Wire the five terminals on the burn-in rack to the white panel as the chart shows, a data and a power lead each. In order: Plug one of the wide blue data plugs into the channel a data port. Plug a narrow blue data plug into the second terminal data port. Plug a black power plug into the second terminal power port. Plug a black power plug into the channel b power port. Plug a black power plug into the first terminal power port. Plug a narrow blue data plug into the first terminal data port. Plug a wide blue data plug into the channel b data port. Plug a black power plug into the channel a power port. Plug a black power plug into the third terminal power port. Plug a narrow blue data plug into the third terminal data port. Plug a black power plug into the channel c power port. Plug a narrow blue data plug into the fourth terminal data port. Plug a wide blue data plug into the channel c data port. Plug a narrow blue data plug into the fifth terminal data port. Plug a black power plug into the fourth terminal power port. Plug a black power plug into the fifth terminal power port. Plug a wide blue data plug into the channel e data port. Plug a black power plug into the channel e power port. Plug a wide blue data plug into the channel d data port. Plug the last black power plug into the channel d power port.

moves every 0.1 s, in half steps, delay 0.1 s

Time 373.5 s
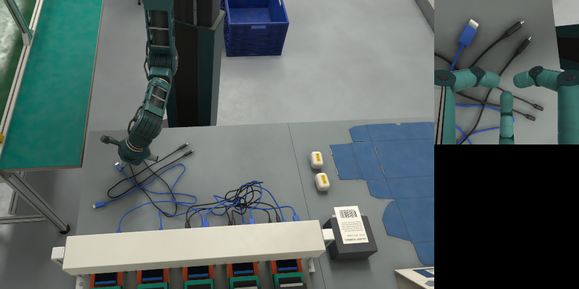C559 R444758397490592539569478569021t500481636i516509636m484509636e465705453

R505508519517472511500
R506508517515476508500
R507510509509484505500
R506512501506492503500
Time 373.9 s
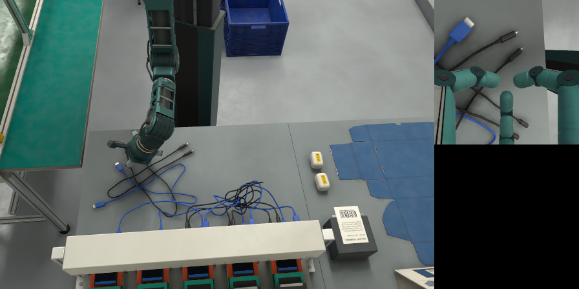C559 R445759400476586546556474579021t500481636i516509636m484509636e465705454

R504510499
R503504496500498500500
hold
hold
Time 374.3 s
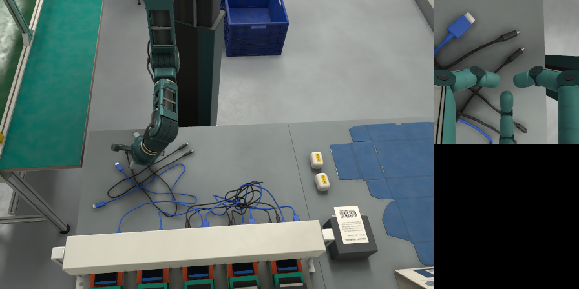C559 R445761400473585546554473580021t500481636i516509636m484509636e466705453

R490508513500502500500
R478516523
R473524530
R473526530
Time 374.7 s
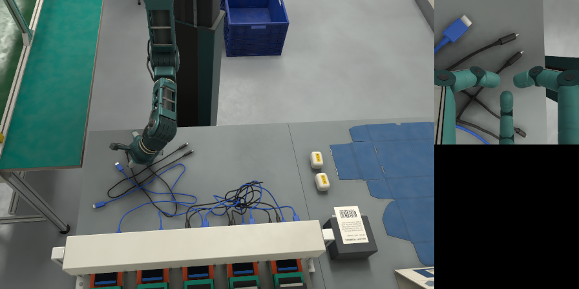C559 R443763403474585547555473579021t500481636i516509636m484509636e465706457

R480528525
R487530516
R493524507
R497518504
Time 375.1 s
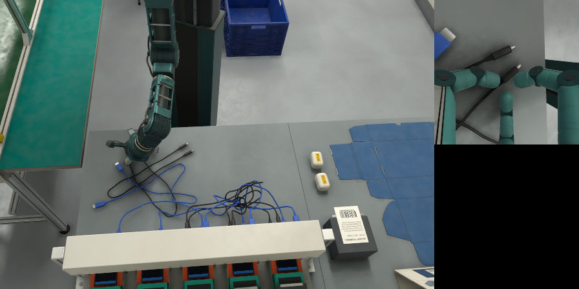C559 R439769408474585547555473579021t500481636i516509636m484509636e465706460

R500510500
hold
R500506500500502500500
Rm499501501
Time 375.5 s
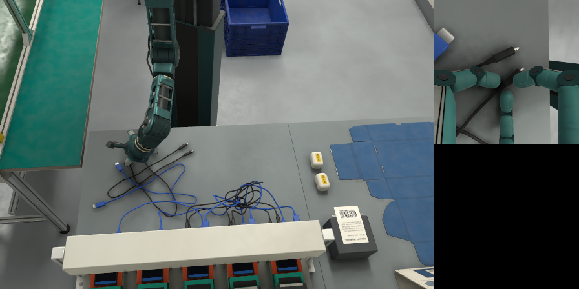C559 R439770408474585546555474580020t500481636i516509636m485509635e465706460

hold
Rt500502500i498499500m501500501
Rt500505500i496498500m503498501
R500506502502500500500
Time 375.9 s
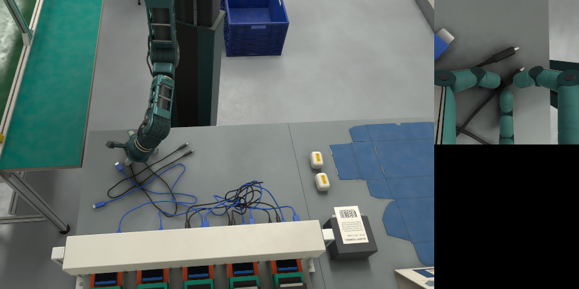C559 R439770408475585546555474579019t500483636i516509636m485509636e465706460

Rt500504500i496498500m503498501
Rt500504500i496498500m504498500
Ri496498500
Rt500504500i498499500m504498500
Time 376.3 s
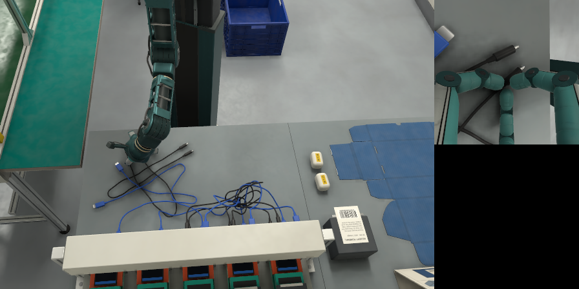C559 R439770408475585546555473579009t500488636i511507636m488507636e465706460

Rt500499500i501500500m504498500
Rm501499501
Rt500503498i496498498m503498497
Rt500504498m503498497
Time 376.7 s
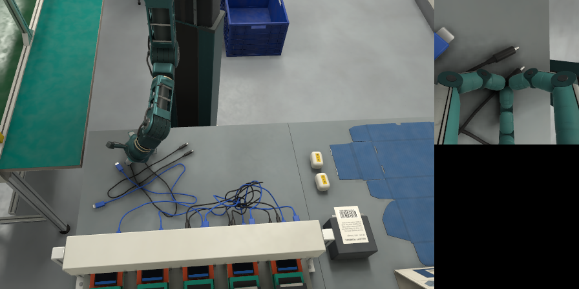C559 R439771408475585546555473579007t500488636i511507636m491505637e465706460

Ri495497498
Rt500504497i496498498m504498496
Rt500505497m505497496
Ri497498499m506496495
Rt500506496
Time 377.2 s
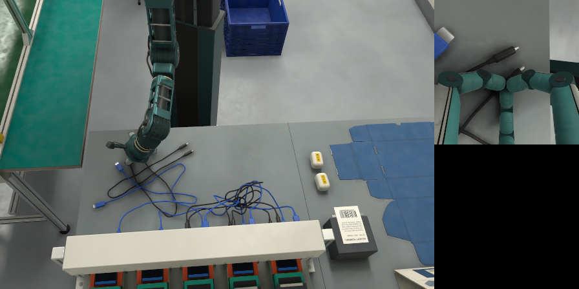C559 R439771408475585546555473579004t500489636i508504633m490506636e465706460

R498498502m507496494
R498490502t500507496i495497498m508495494
R498478500t500507496i495497498
R500468500t500506497i497498499m507496495
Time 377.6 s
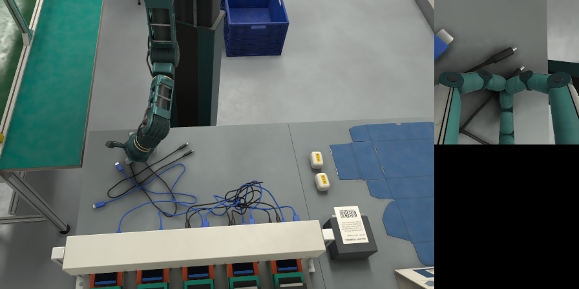C559 R439768408474585546555473579002t500490636i506503633m490506636e465706461

R502462500498502500500t500506496i497498498
R500460498492506499500m508495494
R501468494484514496500
R501476490479522491500
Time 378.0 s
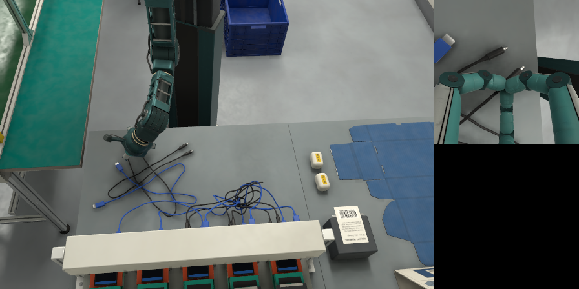C559 R439761408477587543557476579002t500490637i506503633m490506637e465706462

R502480486477526489500
R502482484477526489500
R505486482477528489500
R505490482477528489500
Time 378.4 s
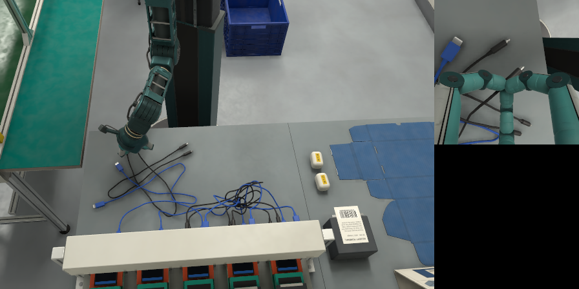C559 R440757404493595529572485568002t500490637i506503633m490505637e465706464

R505492482480528487500
R503492482482528487500
R503492480482530485500
R505492481482530485500
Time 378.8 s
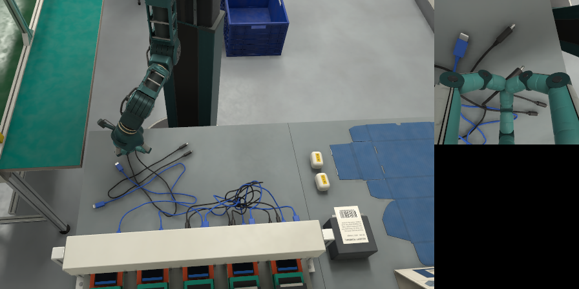C559 R441755399507599515583486553002t500490637i506503633m490505637e465706464

R505494482482530485500
R504496484484530485500
R505496482484530485500
R505496482484530484500
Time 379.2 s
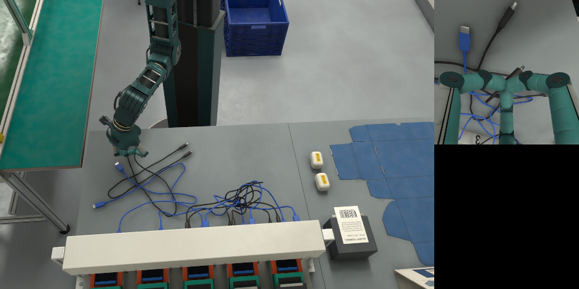C559 R443754395520598499592482536002t500490637i506503633m490505637e465706465

R505496482486530484500
R505498482486530484500
R505498482487532482500
R504498484489532482500
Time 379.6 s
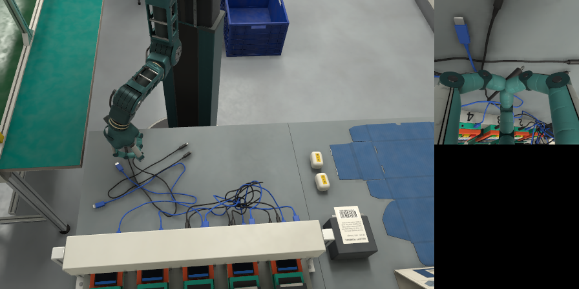C559 R444754391530594483595473516002t500490637i506503633m491505637e465706465

R504498484489530482500
R504498484489530482500
R505498482489530482500
R507498483490530482500
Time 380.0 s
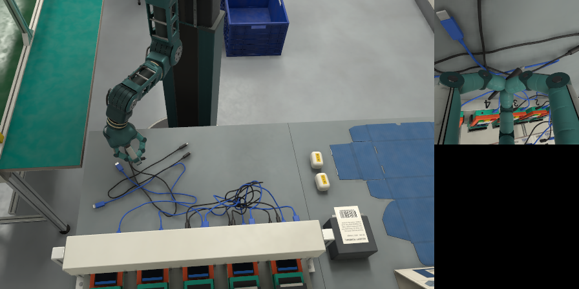C559 R445753387536587467592461498002t500490637i506503633m491505637e466706465

R506498485491532480500
R506498485491532480500
R505498482493530481500
R505498482493530481500
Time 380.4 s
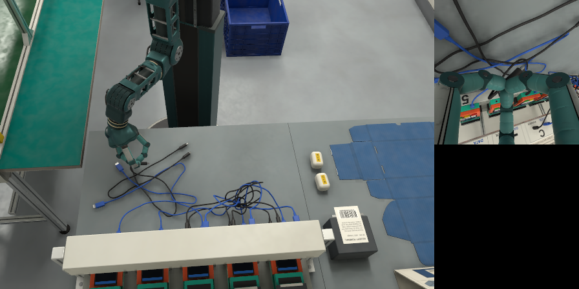C559 R446752383539579453583447480002t500490637i506503633m491505637e466706466

R505498482493530479500
R507500483493530479500
R507498483495530479500
R507498483495530479500
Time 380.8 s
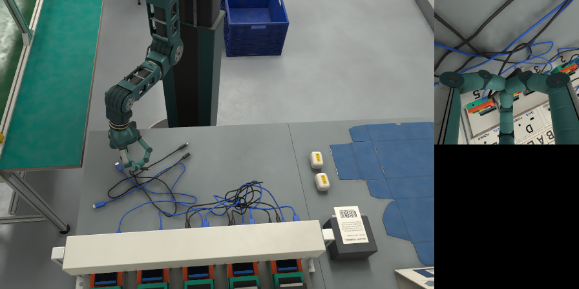C559 R448752379538571440567434466002t500490637i506503633m491505637e466706466

R507498481495532479500
R507498481497530477500
R507498481497530477500
R507498481497530477500
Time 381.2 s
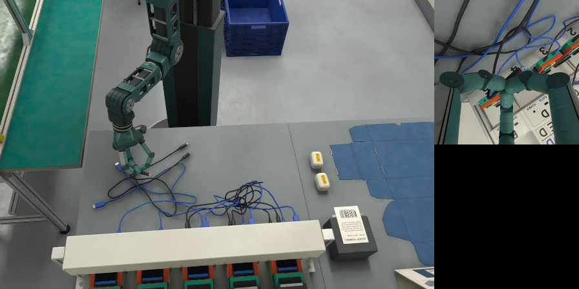C559 R449751375535564431549425456002t500490637i506503634m491505637e466706466

R509498481497530477500
R507496481499528478500
R507496481500528476500
R507498479502528476500
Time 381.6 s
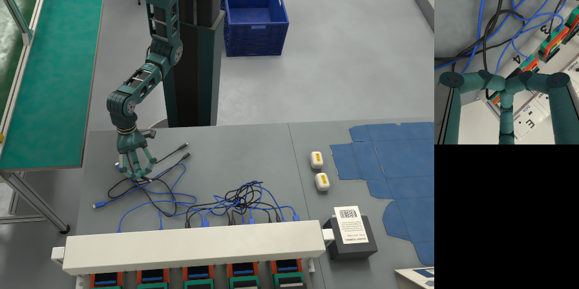C559 R450750370528556422522417448002t500490637i506503634m491505637e466706465

R507498477502528476500
R507498477502530476500
R509498477504530476500
R509498477506528477500
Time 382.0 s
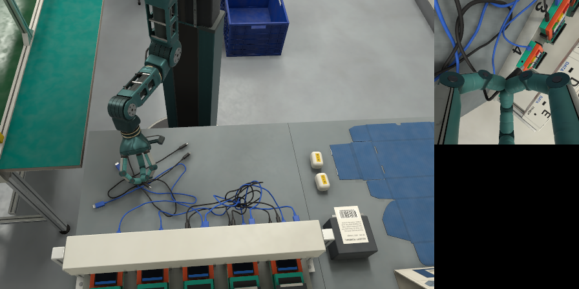C559 R452750365521554418498417445002t500490637i506503634m491505637e465706464

R507498477506526477500
R508498475506526475500
R508498473508526475500
R508500473510526475500
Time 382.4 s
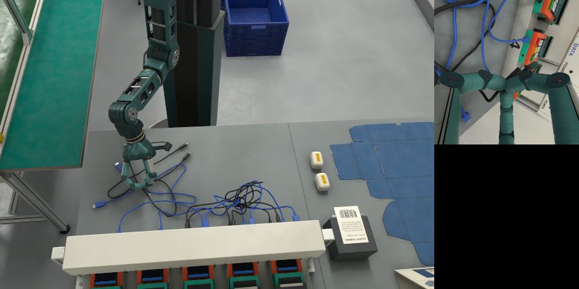C559 R453750359513555417469423444002t500490637i506503634m491505637e463706459

R508502473510526475500
R508504473512526475500
R508506471514526476500
R508508473516524476500t500507496i496498498
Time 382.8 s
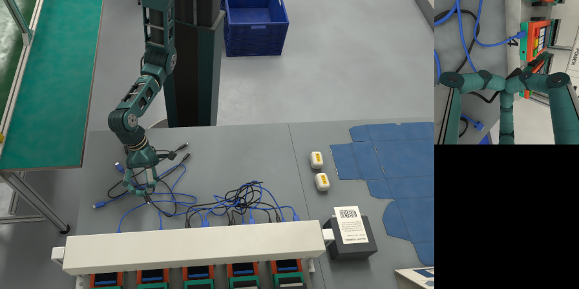C559 R455751353507560420445436447002t500490637i506503634m491505637e461705453

R506512473515524478500
R504516474517522478500
R504520474521522479500
R502518476521520481500
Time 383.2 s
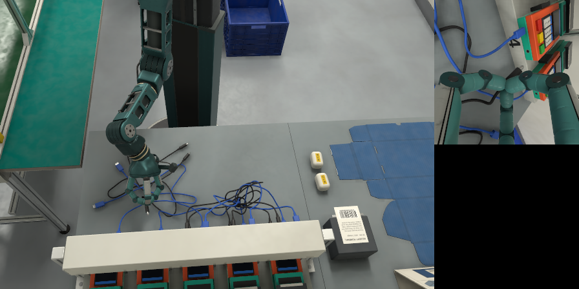C559 R456754348504569428427453451001t500490637i506503634m491505637e459703444

R500512486514512488500
R501504496505504495500
hold
hold
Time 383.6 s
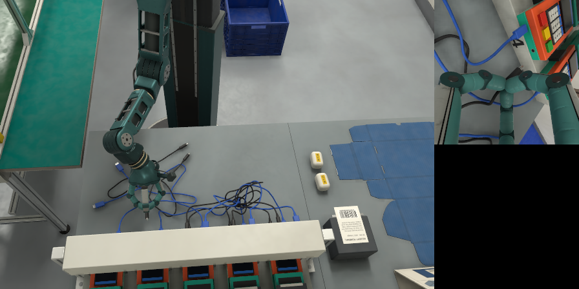C559 R456756346504573432421461452001t500490637i506503634m491505637e458702440

R500504488507506495500
R502512474516512488500
R502514460
R502512458505504497500
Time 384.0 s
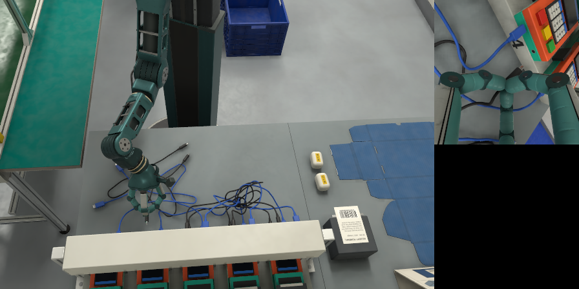C559 R456758343505577437417468454001t500490637i506503634m491505637e457701436

R504506472
hold
hold
hold
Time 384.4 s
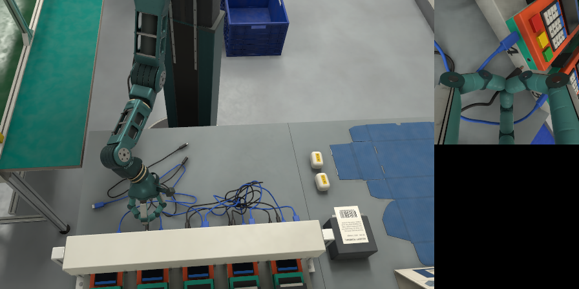C559 R457759338505578437417468455001t500490637i506503634m491505637e456698429

hold
R504496488500496500500
R507490481500494500500
R505494482500494500500
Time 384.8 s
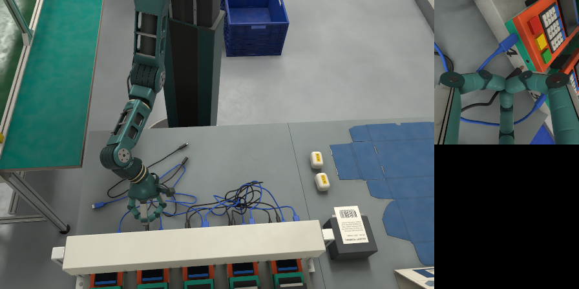C559 R457758336506578437418468453001t500490637i506503634m491505637e455697427

R499502492
R495506495
R495506495
R495506495
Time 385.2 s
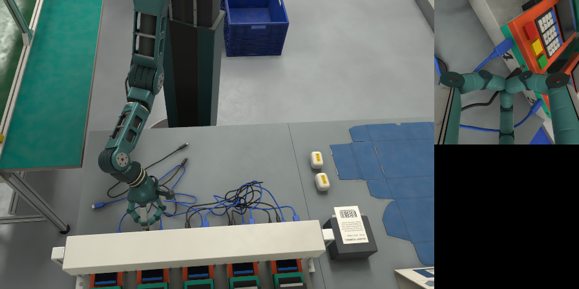C559 R457759335507578438418469452001t500490637i506503634m491505637e455696425

R497506495
R499502494
R501498492
R503498492
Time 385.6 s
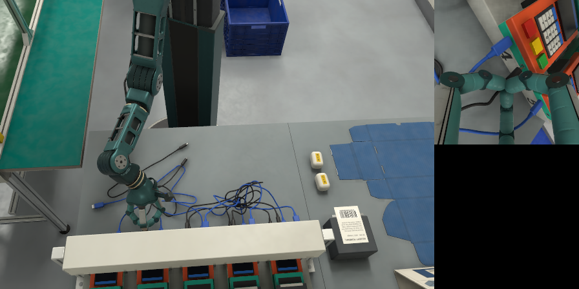C559 R456759334507578438418469452001t500490637i505503634m490505637e454695423

R501498490t500508495i495497497m509495493
Rt500508494i494497496m510494492
R501498492t500509494i493496495m511493491
hold
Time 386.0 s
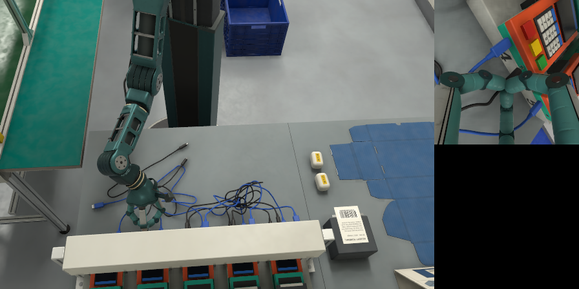C559 R457759333507578438418469452001t500490637i505503634m491505637e454695423

hold
R501496490
R504494486
R505494479
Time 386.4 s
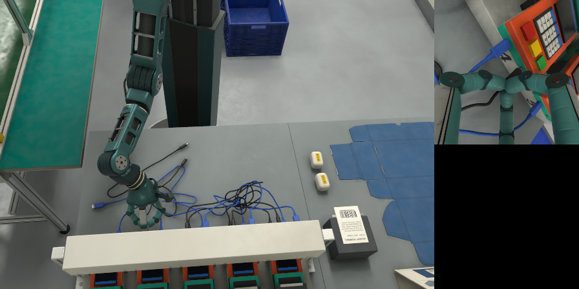C559 R457759333507578438418469452001t500490637i505503634m491505637e454695423

R504496472
R504496470
R502496470
hold
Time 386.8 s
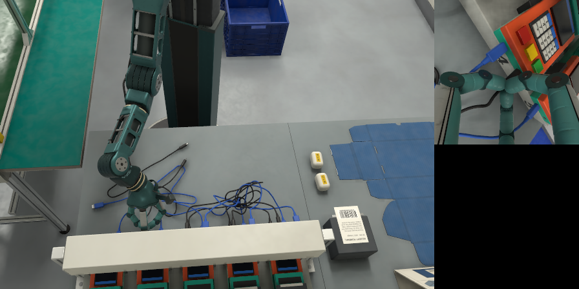C559 R457759331507579438418469451001t500490637i505503634m490506637e454693420

R503496480
R500496488
R499498496
R498500502
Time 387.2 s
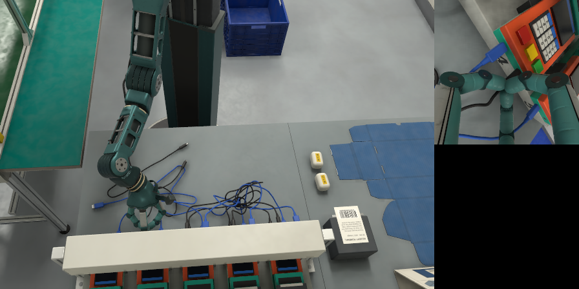C559 R457759331507578438418469452001t500490637i505503634m490506637e454694421

R497502508
R497502508
Rt500507495i496498497m509495494
Rt500508495i495497496m510494493
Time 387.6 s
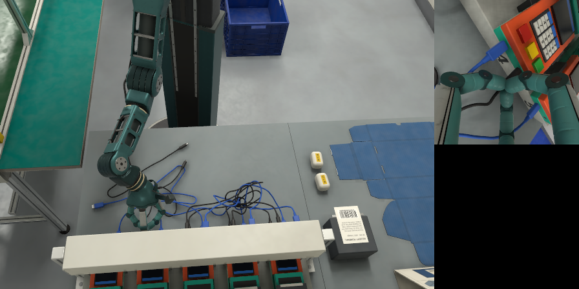C559 R457759332507578437418468452001t500490637i505503634m491505637e454694422

Rt500509494i494496495m511494492
Rm511494491
R499500504t500504495i498499497m506497493
R497498504t500495498i507504500m497502497
R497494510t500488501i513507502m491505499
R498488516t500487501i513507503m489506500
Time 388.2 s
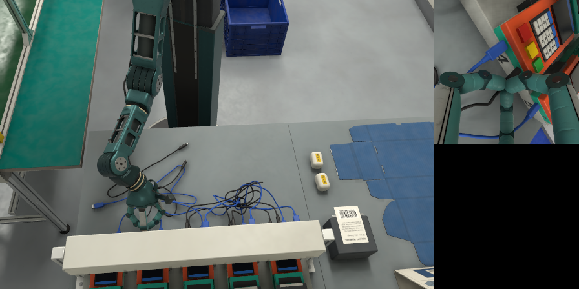C559 R457759332507578437418468452002t500490636i506504634m491505636e454694422

R499476522t500492500
R498468526m496502501
R499476518
hold
